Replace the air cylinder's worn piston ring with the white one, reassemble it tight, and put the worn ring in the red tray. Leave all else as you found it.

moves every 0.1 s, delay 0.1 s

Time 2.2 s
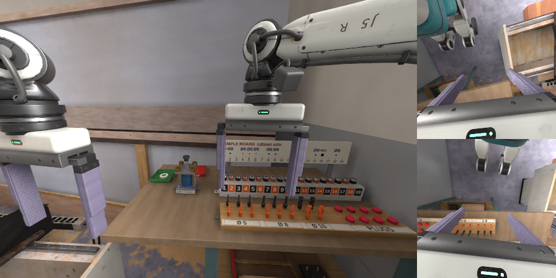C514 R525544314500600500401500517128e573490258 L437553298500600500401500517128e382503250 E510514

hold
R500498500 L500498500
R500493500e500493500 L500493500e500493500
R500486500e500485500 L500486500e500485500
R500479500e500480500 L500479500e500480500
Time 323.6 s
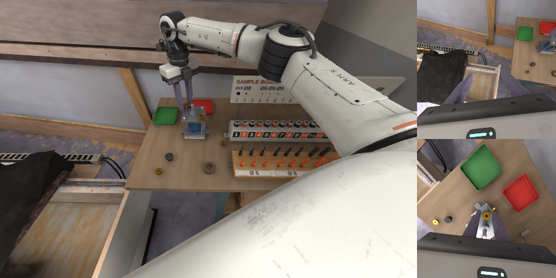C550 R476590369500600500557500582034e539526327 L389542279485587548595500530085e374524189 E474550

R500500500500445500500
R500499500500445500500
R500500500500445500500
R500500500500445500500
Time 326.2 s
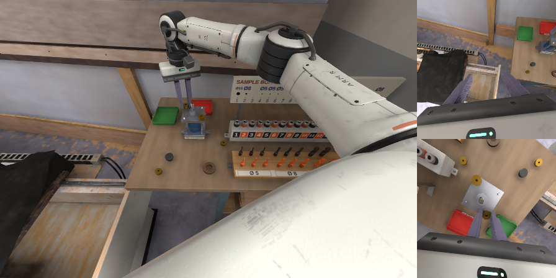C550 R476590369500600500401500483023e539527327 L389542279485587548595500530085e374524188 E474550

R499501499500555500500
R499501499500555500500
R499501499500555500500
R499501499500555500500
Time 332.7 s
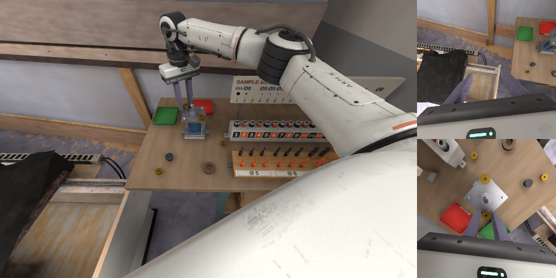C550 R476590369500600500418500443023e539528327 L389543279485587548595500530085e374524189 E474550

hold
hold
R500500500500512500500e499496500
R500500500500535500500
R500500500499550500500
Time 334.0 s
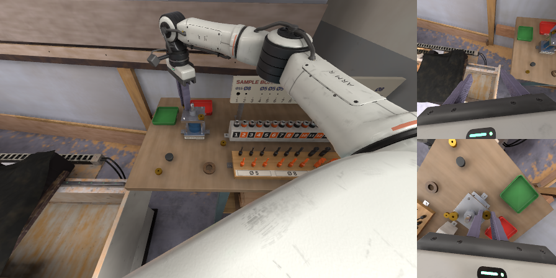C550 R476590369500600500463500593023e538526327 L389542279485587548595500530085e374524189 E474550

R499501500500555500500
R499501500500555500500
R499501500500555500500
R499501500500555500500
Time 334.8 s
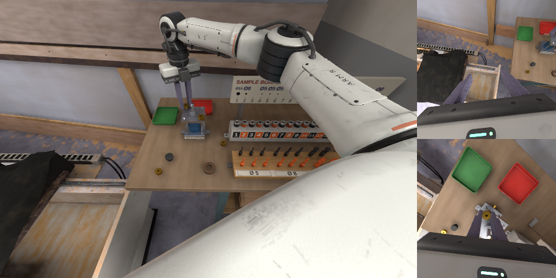C550 R476591369500600500596500528023e538525326 L389543279485587548595500530085e374524189 E474550

R499502500500555500500
R499502500500555500500
R500502500500555500500
R500502500500556500500
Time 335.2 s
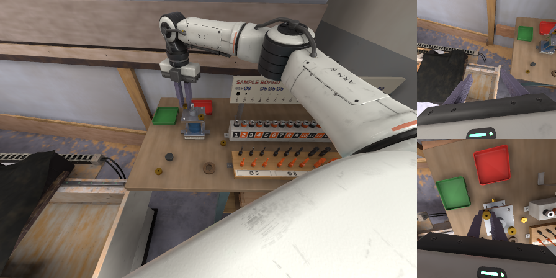C550 R476591369500600500585500448023e538525326 L389543279485587548595500530085e374524189 E474550

R500502500500556500500
R499502500500555500500
R499502500500555500500
R500502500500543500500
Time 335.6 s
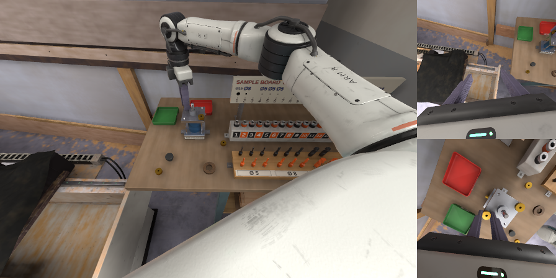C550 R476591369500600500518500402023e538524326 L389543279485587548595500530085e374524189 E474550

R500502500500520500500
R500502500500505500500
hold
hold
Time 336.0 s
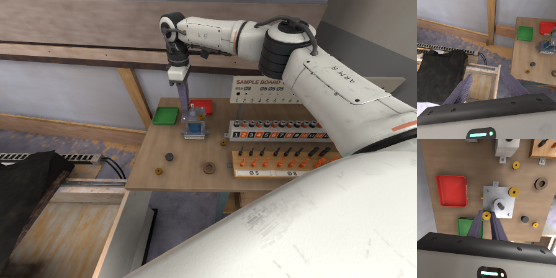C550 R476591369500600500489500401023e538524326 L389543279485587548595500530085e374524189 E474550

R500502500500499500511
hold
hold
hold
hold
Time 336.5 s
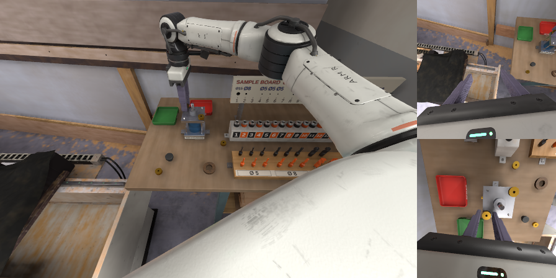C550 R476591369500600500490500401034e538524326 L389543279485587548595500530085e374524189 E474550

hold
R500500500500488500500
R500500500500466500500
R500500500500450500500
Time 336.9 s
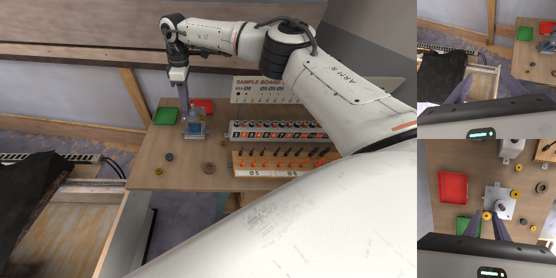C550 R476591369500600500513500401034e538524326 L389543279485587548595500530085e374524189 E474550

R500500500500445500500
R500500500500445500500
R500500500500445500500
R500500500501444500500
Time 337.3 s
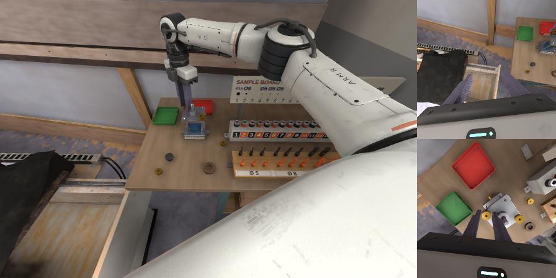C550 R476591369500600500582500443034e538525326 L389543279485587548595500530085e374524189 E474550

R499499500501444500500
R500499500500445500500
R500500500500445500500
R500500500500445500500
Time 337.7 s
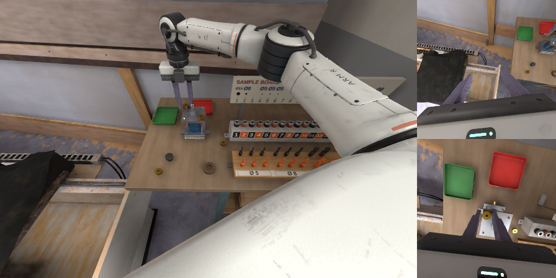C550 R476591369500600500597500523034e539526327 L389543279485587548595500530085e374524189 E474550

R500500500500445500500
R500500500500445500500
R500500500500445500500
R500500500500445500500
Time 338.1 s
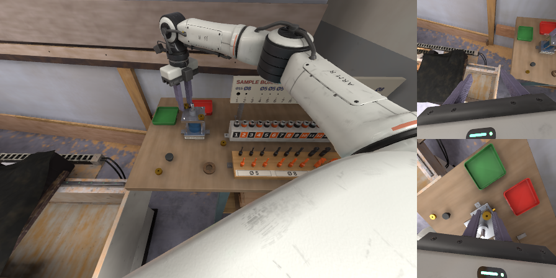C550 R476591369500600500548500588034e539526327 L389543279485587548595500530085e374524189 E474550

R500500500500445500500
R500500500500445500500
R500500500500445500500
R500500500500445500500
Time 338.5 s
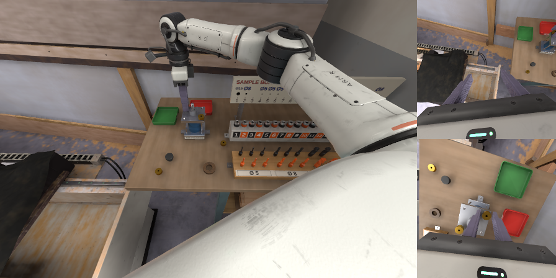C550 R476591369500600500468500595034e539527327 L389543279485587548595500530085e374524189 E474550

R500500500500445500500
R500500500500445500500
R500500500500444500500
R500499500500444500500
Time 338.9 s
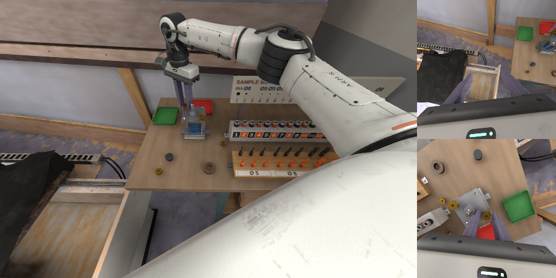C550 R476591369500600500408500539034e539527327 L389543279485587548595500530085e374524189 E474550

R500499500500445500500
R500500500501445500500
R500500500501445500500
R500500500500458500500
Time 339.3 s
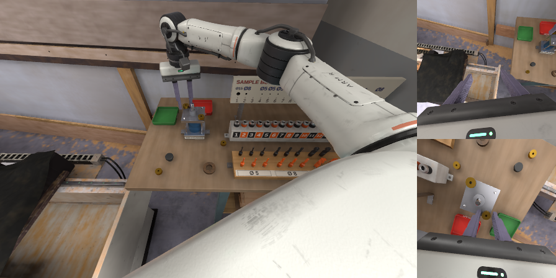C550 R476591368499600500409499458034e539528327 L389543279485587548595500530085e374524189 E474550

R500500500500480499500
R500500500
R500500500500499500500
hold
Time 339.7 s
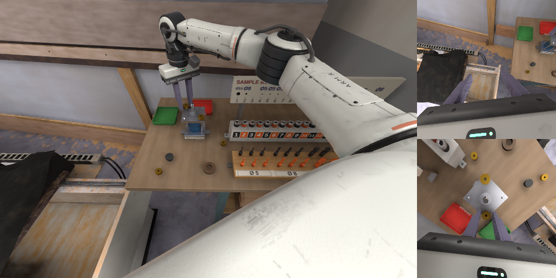C550 R476591369500600500418500442034e538528327 L389543279485587548595500530085e374524189 E474550

hold
R500500500500501500466
hold
hold
hold
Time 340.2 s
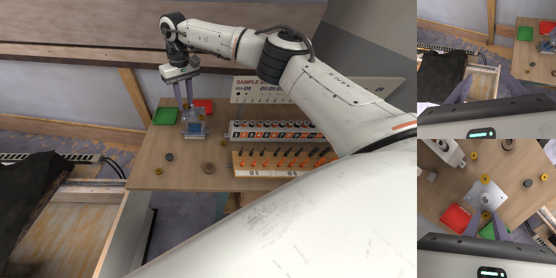C550 R476591368500600500418500443028e539528327 L389543279485587548595500530085e374524189 E474550

hold
hold
R499500500500512500500
R499500500500534500500
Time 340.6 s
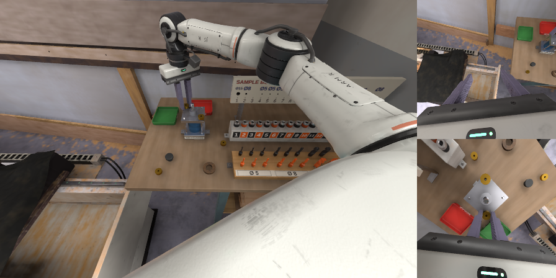C550 R476591369500600500414500449023e538528327 L389543279485587548595500530085e374524189 E474550

R499500500500550500500e500496499
R500500500500555500500
R500500500500555500500
R499500500500555500500
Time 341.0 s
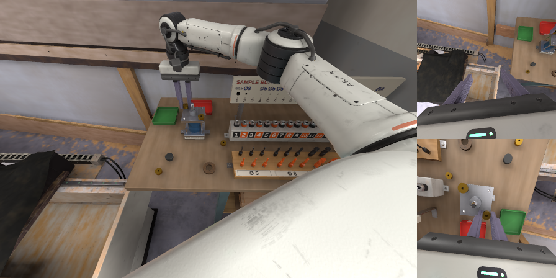C550 R476591369500600500403500525023e538527327 L389543279485587548595500530085e374524189 E474550

R499500500500555500500
R499500500500555500500
R500501500500555500500
R500501500500555500500
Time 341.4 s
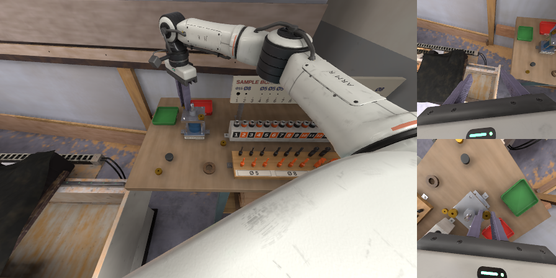C550 R476591369500600500453500588023e538527327 L389543279485587548595500530085e374524189 E474550

R500501500500556500500
R499501500500556500500
R499501500500555500500
R499501500500555500500
